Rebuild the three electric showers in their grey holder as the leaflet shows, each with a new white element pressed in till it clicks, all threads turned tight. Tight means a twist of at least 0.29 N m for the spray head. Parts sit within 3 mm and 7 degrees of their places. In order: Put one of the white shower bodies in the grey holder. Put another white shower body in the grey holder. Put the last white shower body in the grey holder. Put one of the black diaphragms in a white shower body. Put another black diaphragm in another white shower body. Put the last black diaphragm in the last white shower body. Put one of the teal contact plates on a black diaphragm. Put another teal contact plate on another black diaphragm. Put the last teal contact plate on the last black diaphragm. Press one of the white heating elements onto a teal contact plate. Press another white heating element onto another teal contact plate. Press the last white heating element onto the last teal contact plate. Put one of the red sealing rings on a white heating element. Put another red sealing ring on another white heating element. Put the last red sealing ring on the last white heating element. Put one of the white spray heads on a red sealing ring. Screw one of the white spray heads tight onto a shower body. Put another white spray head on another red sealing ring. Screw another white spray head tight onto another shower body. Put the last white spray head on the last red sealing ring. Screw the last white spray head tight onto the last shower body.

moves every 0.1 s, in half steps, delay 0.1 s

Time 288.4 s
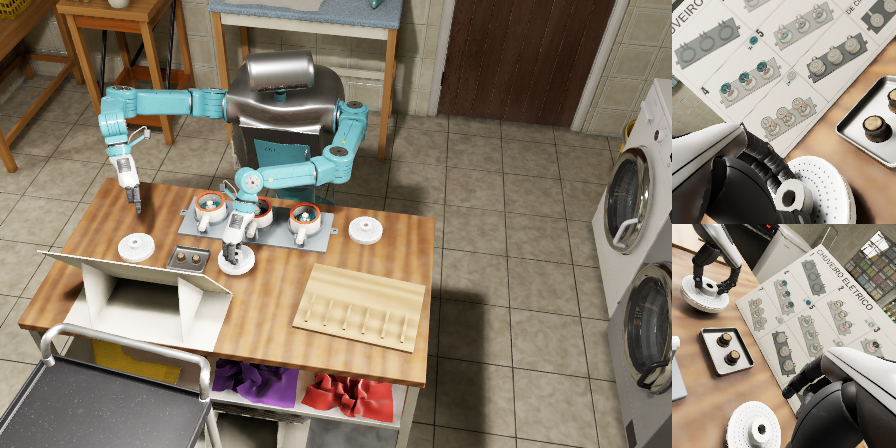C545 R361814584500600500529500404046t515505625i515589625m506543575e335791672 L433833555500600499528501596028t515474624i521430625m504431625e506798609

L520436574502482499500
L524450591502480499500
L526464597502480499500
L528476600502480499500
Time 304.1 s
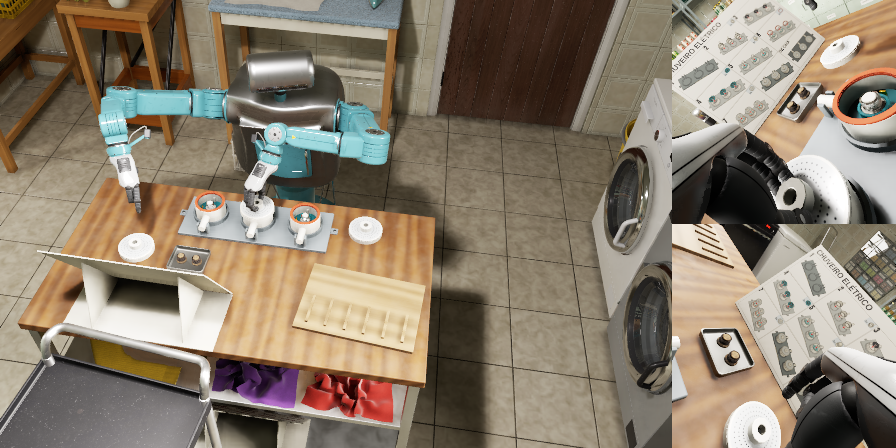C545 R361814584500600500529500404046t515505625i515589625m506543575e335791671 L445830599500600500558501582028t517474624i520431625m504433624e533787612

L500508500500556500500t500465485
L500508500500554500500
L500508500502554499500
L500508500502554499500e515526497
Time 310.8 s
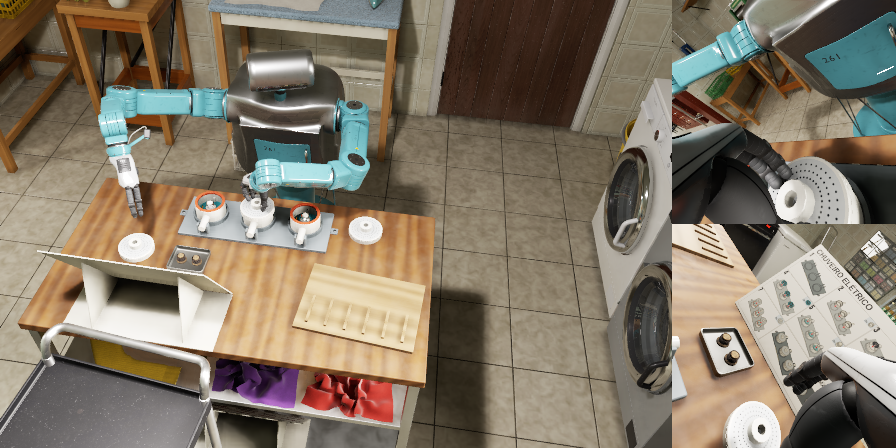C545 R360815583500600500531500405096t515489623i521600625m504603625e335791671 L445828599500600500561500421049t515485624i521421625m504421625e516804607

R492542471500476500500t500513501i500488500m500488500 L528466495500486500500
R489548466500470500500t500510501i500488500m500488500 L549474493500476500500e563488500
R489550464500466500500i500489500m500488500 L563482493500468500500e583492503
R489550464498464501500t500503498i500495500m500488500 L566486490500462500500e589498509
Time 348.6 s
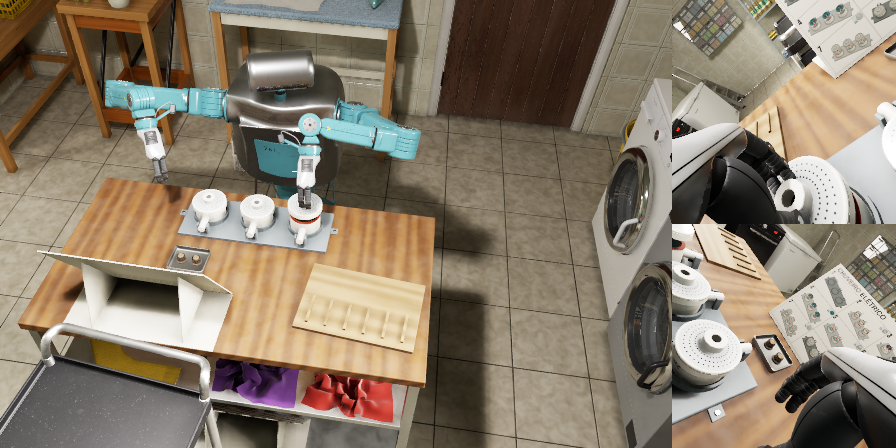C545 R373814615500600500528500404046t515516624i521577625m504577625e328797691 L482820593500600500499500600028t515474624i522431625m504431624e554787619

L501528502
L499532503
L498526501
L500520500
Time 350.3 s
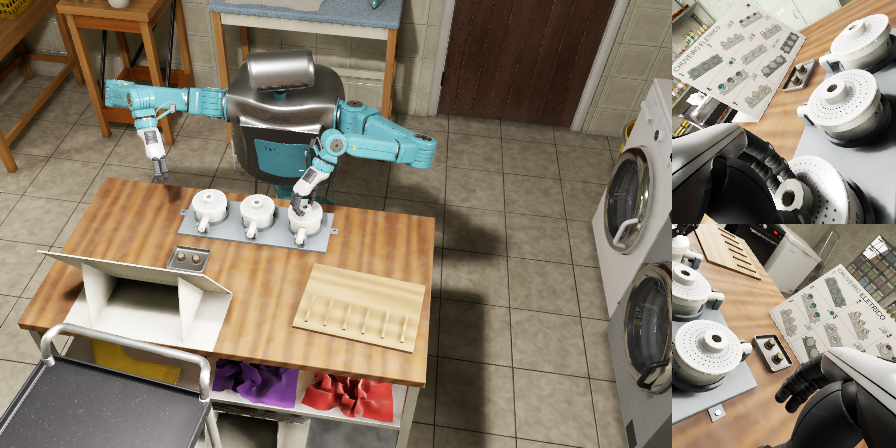C545 R373814615500600500528500404046t515516624i521577625m504577625e328797691 L482828593501600500576500565027t516474624i522431625m503431624e568800625

L503504501501596502500
L502504499500598500500e474518477
L502504499500598500500
L500504500500596500500
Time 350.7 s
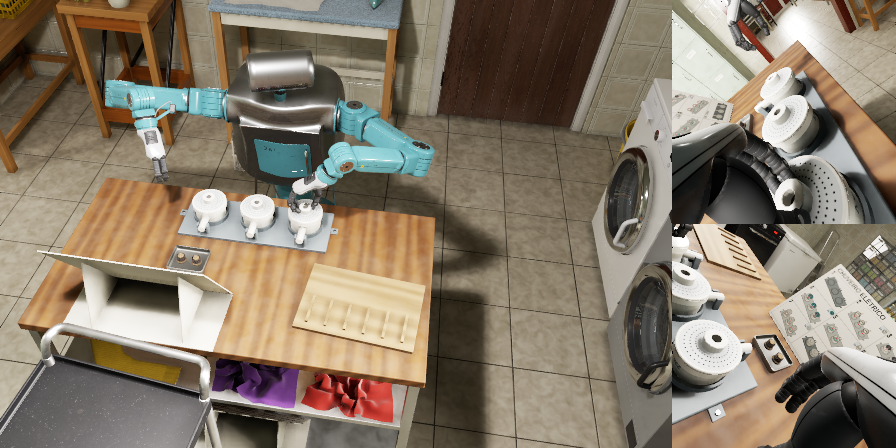C545 R373814615500600500528500404046t515516624i521577625m504577625e328798691 L482828593500600499600500492027t516474624i522431625m503431624e564806621

L500504500500590500500t501474491i498519494m501509497
L500504500500560500500t500491498i499506499m501503499
Lt500501500i500499500m500499500
Lt500501500i501499500m500498500
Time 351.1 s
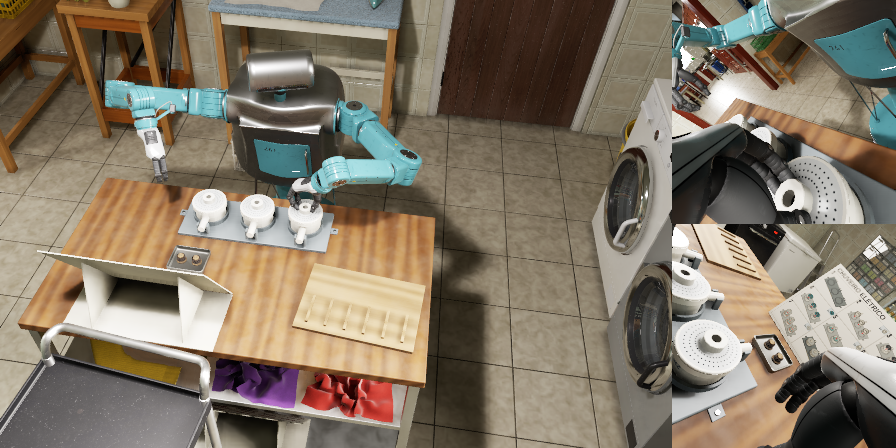C545 R373814615500600500528500404046t515516624i521577625m504577625e328797691 L482828593499600500587501451030t516475624i521430625m504431624e555808615

Lt500501500i501498500m500498500
Lt500501500i500498500m500498500
Lt500507500i500494500m500494500
Lt499510500i499490500m500492500
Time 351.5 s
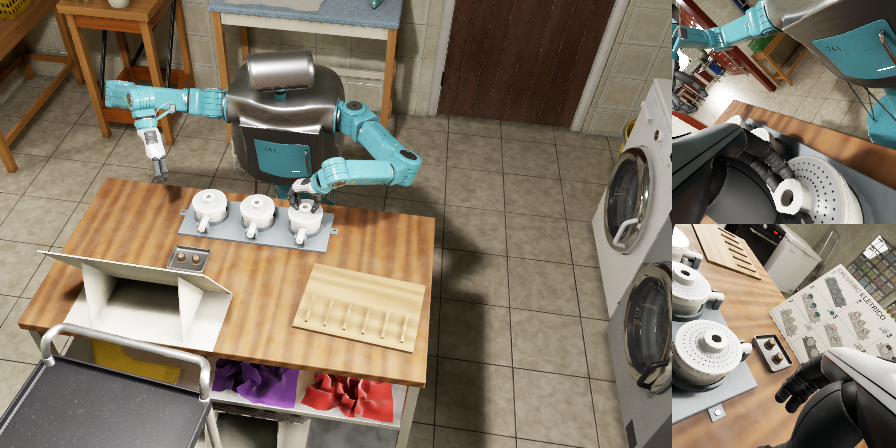C545 R373814615500600500528500404046t515516624i521577625m504577625e328797691 L482829593499600500587500451035t516477624i522427625m503428625e555808615

Lt499511500i499489500m500494500
Lt499509500i499491500
L500500500500494500500t499504501i499493500m501498501
L499500498502462499500t500505501i500489500m501493501e529490517
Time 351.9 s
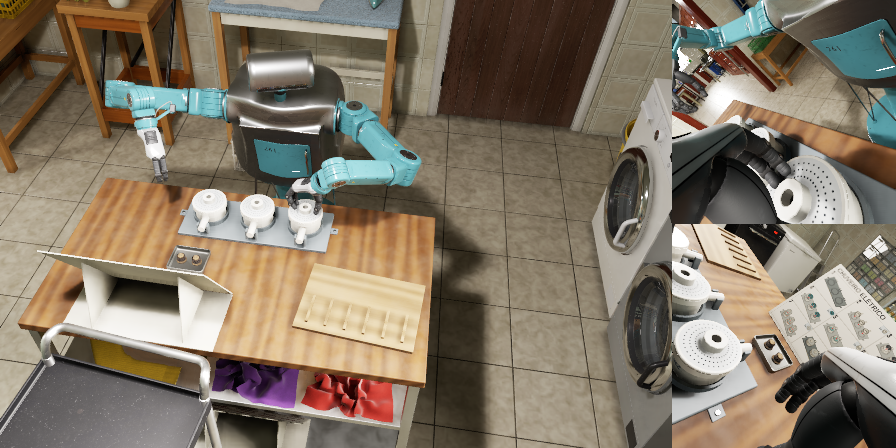C545 R373814615500600500528500404046t515516624i521577625m504577625e328797691 L482829593500600500588500452055t515489624i521416625m504422625e556808616

L499498498502426499500t500510500i500489500m500487500
L500496500500406500500t501514500i500489500m500482500
L499496498498404501500t500511499i500495500m500485499
L499496498498404501500t500506500i500499500m500493500
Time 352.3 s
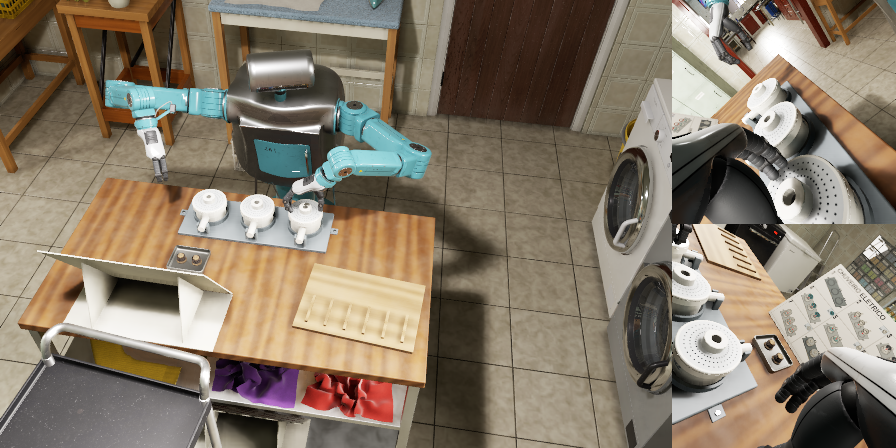C545 R373814615500600500528500404046t515516624i521577625m504577625e328797691 L482828593501600500599499512082t515501625i521403625m504405625e566804622

L500498500501404502500m500499500
L499498503501404502500e509468513
L498500501499410503500t500502500i500498500m500499500
L497498499499442503500
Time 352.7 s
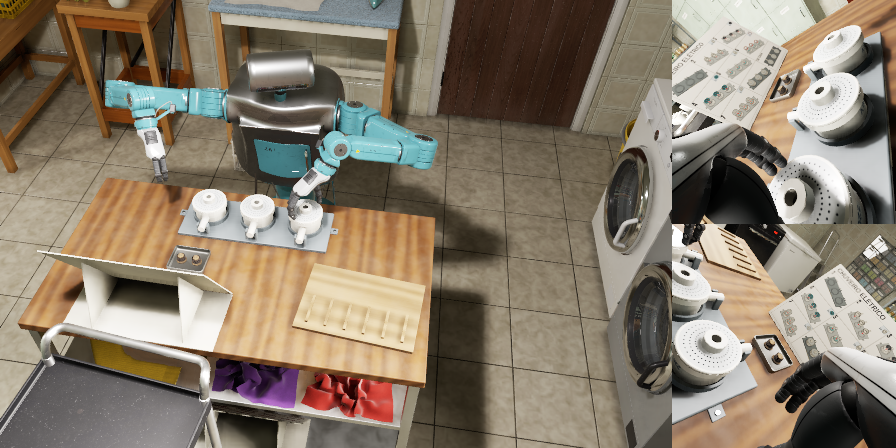C545 R373814615500600500528500404046t515516624i521577625m504577625e328797691 L482828593501600500575500566084t515503625i521404625m504403625e569800625

L498500497
L494502492
L488506486
L489508488
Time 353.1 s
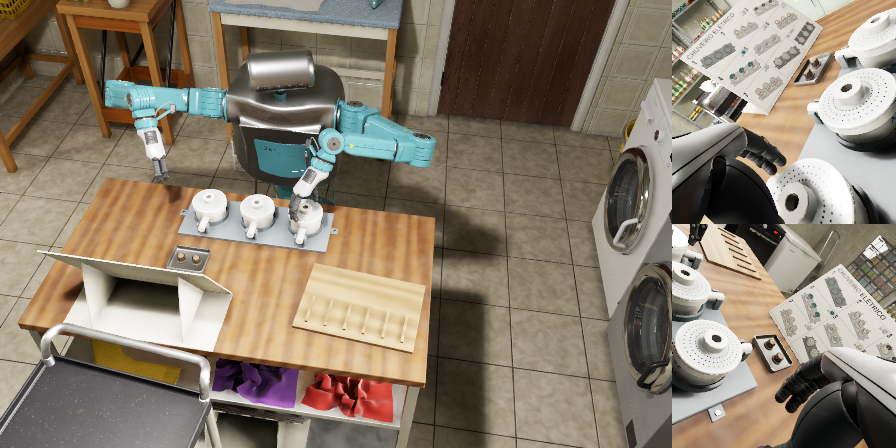C545 R373814615500600500528500404046t515516624i521577625m504577625e328797691 L481828591500600500562500578088t515505624i521402625m504402625e567798624

L497510495
L500508500
hold
hold
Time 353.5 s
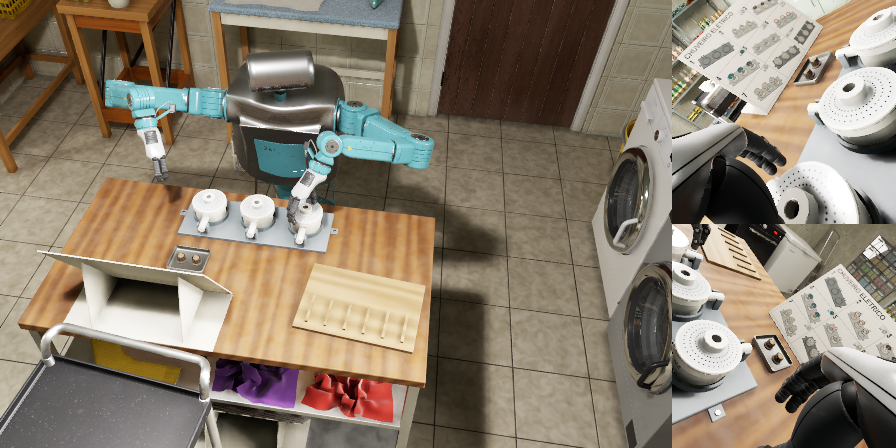C545 R373814615500600500528500404046t515516624i521577625m504577625e328797691 L480829590500600500562500578088t515505624i521402625m504402625e566798623

L519506475
L534506447
L519506429e498506497
L490506426
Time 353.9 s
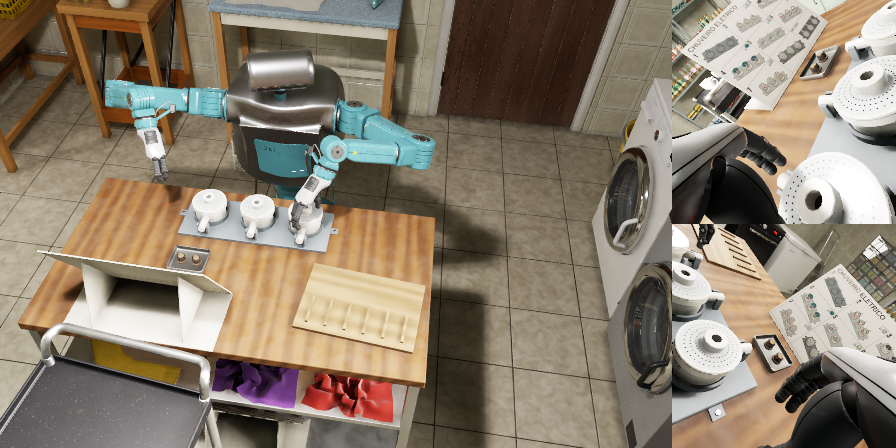C545 R373814615500600500528500404046t515516624i521577625m504577625e328797691 L484830583500600501562500578090t516507624i521402625m504402625e567800624

L458504436497500499500t498496501
L439504454t499495501
L428504484t500494501
L426504512t501494501
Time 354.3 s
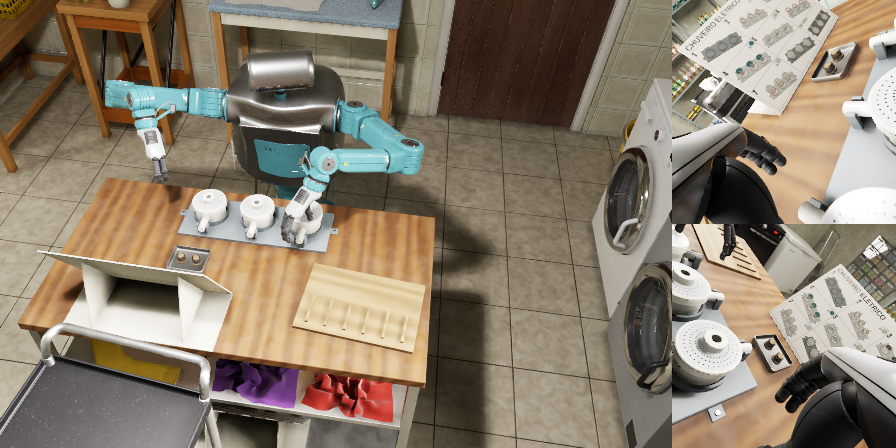C545 R373814615500600500528500404046t515516624i521577625m504577625e328797691 L475830572500600501562499578091t513508624i521402625m504402625e558799618

L438504541t502494501
L454506561t503495501e482486495
L482506573t504495501
L511506575t505495501
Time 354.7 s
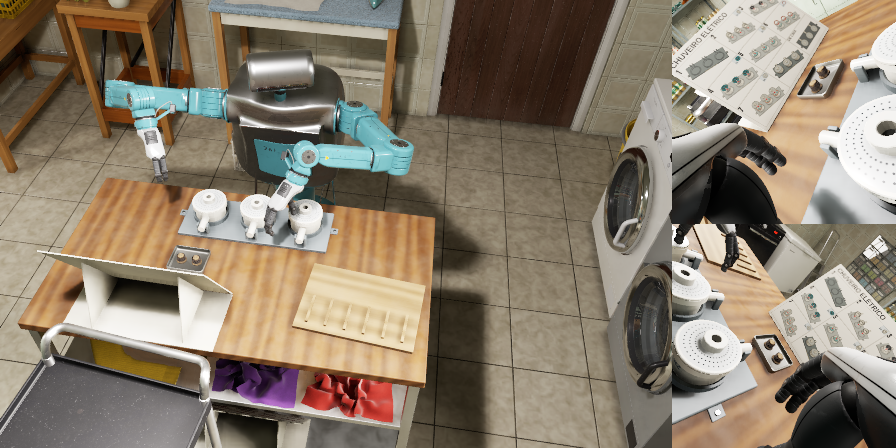C545 R373814615500600500528500404046t515516624i521577625m504577625e328797691 L464830583501600500562500578087t512504624i521402625m504402625e550796615

L540506565t506496501
L559508547t507497501
L573508518t507500501
L576510491
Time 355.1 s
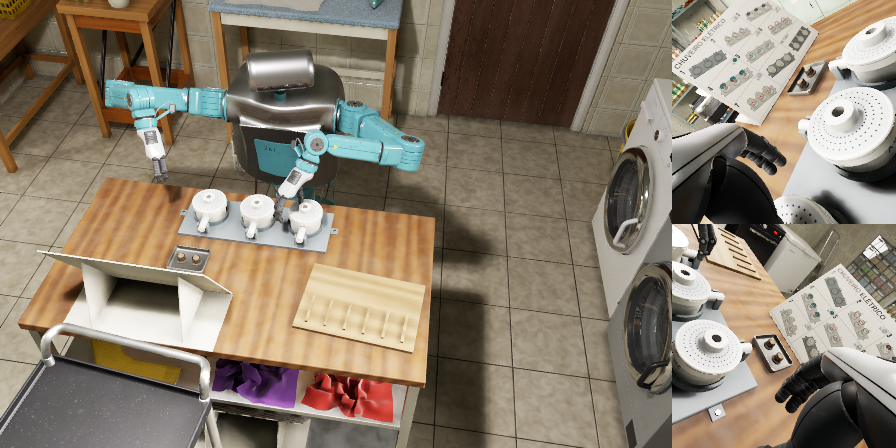C545 R373814615500600500528500404046t515516624i521577625m504577625e328797691 L475829592500600500562500578083t516500625i521402625m504402625e561797620

L566510462t503503500e549516532
L547510441t501504500e526514516
L518510427t498504499e497510495
L491508424t496503499e474504479
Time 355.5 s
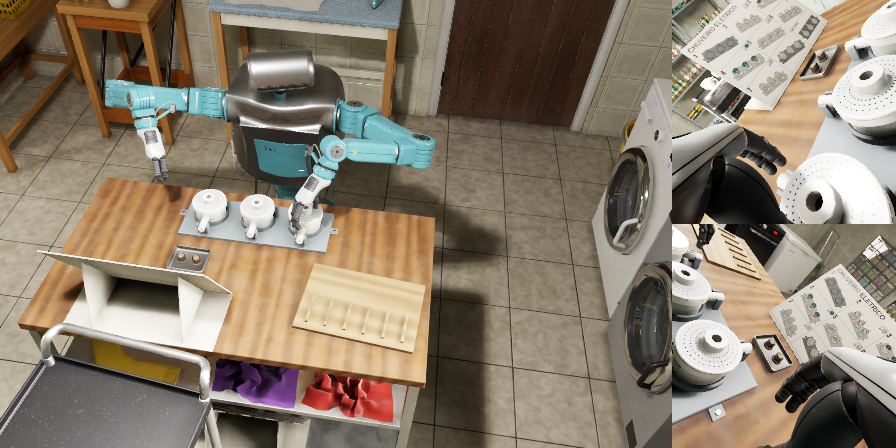C545 R373814615500600500528500404046t515516624i521577625m504577625e328797691 L484830582500600501562499578088t522505625i521402625m504402625e566799623

L463506436t494501499
L442506455t494499500
L428504484t495497501
L425504511t497495501
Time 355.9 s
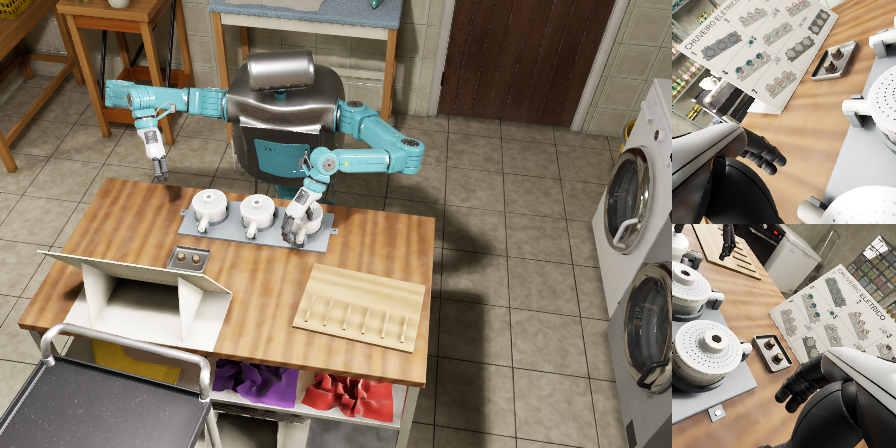C545 R373814615500600500528500404046t515516624i521577625m504577625e328797691 L475831572501600501562499578092t515509623i521402625m504402625e558799618

L435504540
L453504562t502494501
L484504575t505495502e506488505
L511506575t506495502e530490516
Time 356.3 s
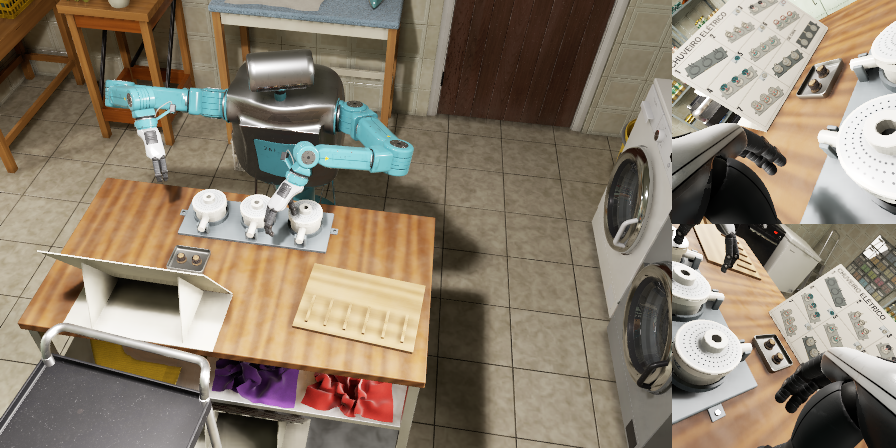C545 R373814615500600500528500404046t515516624i521577625m504577625e328797691 L464830583501600500562500578088t510505624i521402625m504402625e550796615

L542506564t507496501
L561508546t508497501
L573508518
L575510492t507501500
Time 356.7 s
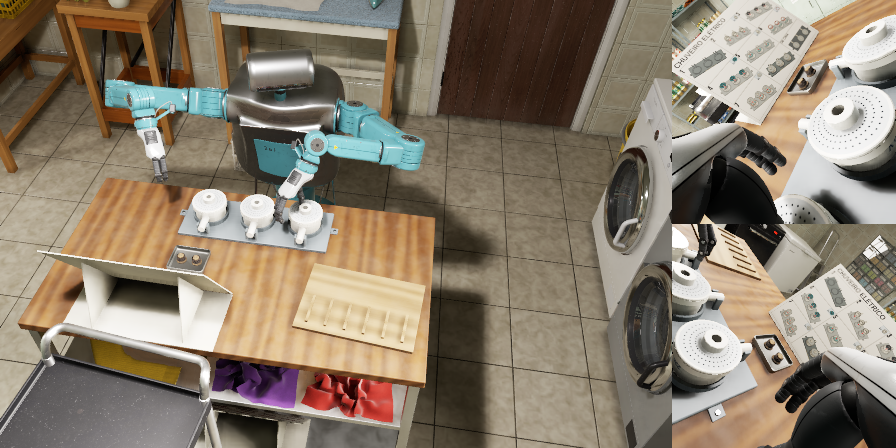C545 R373814615500600500528500404046t515516624i521577625m504577625e328797691 L473830592500600499562500578083t513500625i521402625m504402625e558796619

L564510463t505503500
L547510441t502504499
L518510427t499504499
L492508425t496503499e474504479
